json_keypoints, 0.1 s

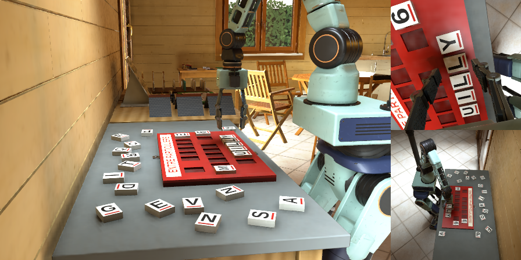R 252 -269 78, 0 0 -100, -100 0 0, 66. Base. Camera 531 994 359, -12 -97 -23, -99 12 0
{"arm": {"points": [252.0, -268.8, 197.9, 295.3, -268.4, 78.1, 209.4, -268.8, 77.8]}, "base": [0.0, 0.0, 0.000]}

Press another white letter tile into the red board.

{"arm": {"points": [253.3, -269.2, 204.8, 296.4, -268.4, 84.8, 210.5, -269.0, 84.7]}}
